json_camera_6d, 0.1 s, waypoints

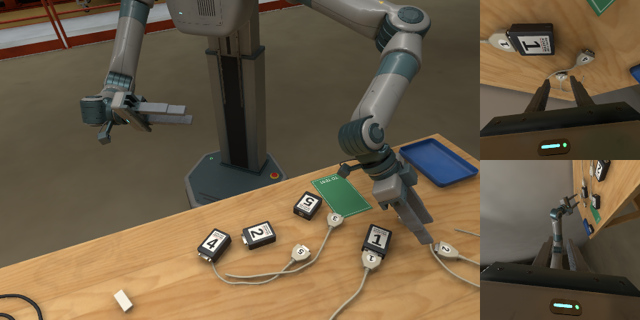R -138 -111 765, 97 8 -24, 19 36 91, 36. L 406 149 674, 62 76 20, 44 -54 71, 52. Camera 645, -7 -75 -65
{"right": {"position": [-0.138, -0.111, 0.765], "rotation": [-0.162, 0.928, -0.335, 0.191, 0.363, 0.912], "gripper": 0.036}, "left": {"position": [0.406, 0.149, 0.674], "rotation": [-0.648, 0.355, 0.674, 0.442, -0.545, 0.713], "gripper": 0.052}}

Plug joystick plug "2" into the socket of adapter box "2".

{"right": {"position": [-0.138, -0.111, 0.765], "rotation": [-0.157, 0.930, -0.332, 0.193, 0.359, 0.913], "gripper": 0.036}, "left": {"position": [0.416, 0.150, 0.677], "rotation": [-0.532, 0.332, 0.779, 0.542, -0.574, 0.614], "gripper": 0.052}}
